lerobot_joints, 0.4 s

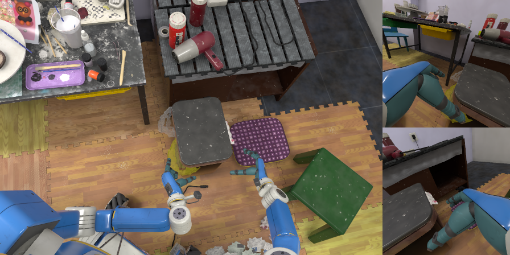R joints 64 39 -113 52 -140 -27 -55, 667 -141 351, -9 81 -58, 99 -1 -17, 96, tips 15 -12 123, 21 106 124, 4 106 125. L joints 11 -1 -52 92 128 103 -30, 495 32 394, 76 0 -65, -1 -100 0, 72, tips 15 12 123, 16 -106 124, 6 -43 75. Torso joints 214. Base. Camera 269 -63 1514, 33 13 -94, 56 -82 8
{"right_j1.pos": 64.3, "right_j2.pos": 39.5, "right_j3.pos": -112.9, "right_j4.pos": 51.8, "right_j5.pos": -140.2, "right_j6.pos": -27.0, "right_j7.pos": -54.7, "right_grip.pos": 100, "right_thumb_x.pos": 15.0, "right_thumb_y.pos": -12.0, "right_thumb_z.pos": 123.1, "right_index_x.pos": 21.2, "right_index_y.pos": 105.7, "right_index_z.pos": 124.2, "right_middle_x.pos": 4.1, "right_middle_y.pos": 106.3, "right_middle_z.pos": 125.3, "left_j1.pos": 11.2, "left_j2.pos": -1.3, "left_j3.pos": -51.5, "left_j4.pos": 91.6, "left_j5.pos": 127.6, "left_j6.pos": 103.0, "left_j7.pos": -29.8, "left_grip.pos": 75, "left_thumb_x.pos": 15.1, "left_thumb_y.pos": 12.2, "left_thumb_z.pos": 123.0, "left_index_x.pos": 15.5, "left_index_y.pos": -105.5, "left_index_z.pos": 123.8, "left_middle_x.pos": 6.3, "left_middle_y.pos": -43.4, "left_middle_z.pos": 74.7, "t1.pos": 213.8, "forward.pos": 0.0, "left.pos": 0.0, "turn_left.pos": 0.0}

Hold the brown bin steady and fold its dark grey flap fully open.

{"right_j1.pos": 58.4, "right_j2.pos": 26.1, "right_j3.pos": -113.7, "right_j4.pos": 33.7, "right_j5.pos": -140.3, "right_j6.pos": -30.8, "right_j7.pos": -52.6, "right_grip.pos": 100, "right_thumb_x.pos": 15.0, "right_thumb_y.pos": -12.0, "right_thumb_z.pos": 123.1, "right_index_x.pos": 21.2, "right_index_y.pos": 105.6, "right_index_z.pos": 124.3, "right_middle_x.pos": 4.0, "right_middle_y.pos": 106.3, "right_middle_z.pos": 125.3, "left_j1.pos": 12.7, "left_j2.pos": -1.7, "left_j3.pos": -49.2, "left_j4.pos": 84.0, "left_j5.pos": 129.0, "left_j6.pos": 97.6, "left_j7.pos": -25.9, "left_grip.pos": 74, "left_thumb_x.pos": 15.1, "left_thumb_y.pos": 11.9, "left_thumb_z.pos": 123.1, "left_index_x.pos": 15.7, "left_index_y.pos": -105.6, "left_index_z.pos": 124.2, "left_middle_x.pos": 6.4, "left_middle_y.pos": -43.4, "left_middle_z.pos": 74.6, "t1.pos": 213.8, "forward.pos": 0.0, "left.pos": 0.0, "turn_left.pos": 0.0}
